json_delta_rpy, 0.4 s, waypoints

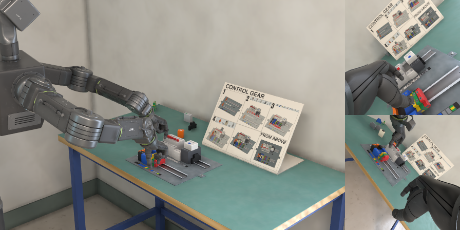R 429 -330 150, 0 1 -100, 90 43 0, 21, tips 12 16 104, 12 62 105, 5 37 62, -9 34 56, -18 33 50. L 590 -89 124, 2 -2 -100, -98 -20 -1, 27, tips 13 -12 105, 12 -66 106, 5 -37 62, -9 -34 55, -18 -33 50. Base. Camera -388 -1807 973, 48 80 -35, 85 -52 -1

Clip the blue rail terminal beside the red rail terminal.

{"right": {"position": {"x": 2.0, "y": 0.9, "z": -0.6}, "rotation": {"roll": 0.0, "pitch": 0.1, "yaw": 0.0}, "thumb": {"thumb_x": 0.1, "thumb_y": -0.1, "thumb_z": 0.0}, "index": {"index_x": 0.0, "index_y": -0.2, "index_z": 0.0}, "middle": {"middle_x": 0.0, "middle_y": 0.1, "middle_z": 0.2}, "ring": {"ring_x": 0.0, "ring_y": -0.1, "ring_z": -0.1}, "little": {"little_x": 0.3, "little_y": 0.0, "little_z": 0.2}}, "left": {"position": {"x": 1.7, "y": 0.8, "z": -1.2}, "rotation": {"roll": 0.0, "pitch": 0.1, "yaw": 0.0}, "grip": 0.33, "thumb": {"thumb_x": 0.1, "thumb_y": 0.1, "thumb_z": 0.0}, "index": {"index_x": 0.0, "index_y": -0.1, "index_z": 0.0}, "middle": {"middle_x": 0.0, "middle_y": 0.2, "middle_z": -0.4}, "ring": {"ring_x": 0.0, "ring_y": 0.0, "ring_z": 0.3}, "little": {"little_x": -0.4, "little_y": 0.0, "little_z": -0.7}}, "base": {"forward": 58.4, "left": 16.1, "turn_left": -4.0}}
